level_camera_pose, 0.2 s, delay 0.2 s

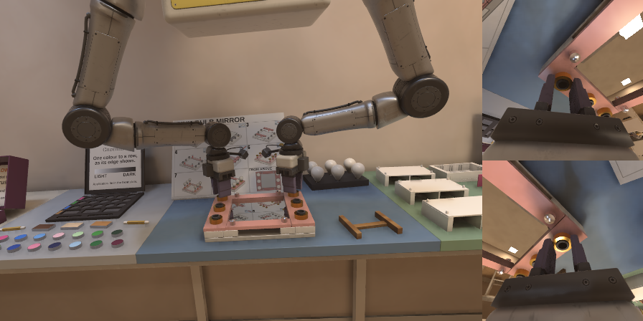R 131 294 819, 0 100 0, 61 -1 79, 28. L -82 294 829, 0 100 0, 52 0 -85, 28. Base. Camera 361, -2 24 97, 100 8 0
R533574455500600500561499579028 L479573457500600500552500415028 B500500500

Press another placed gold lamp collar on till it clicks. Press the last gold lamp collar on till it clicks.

R533577455 L479577457
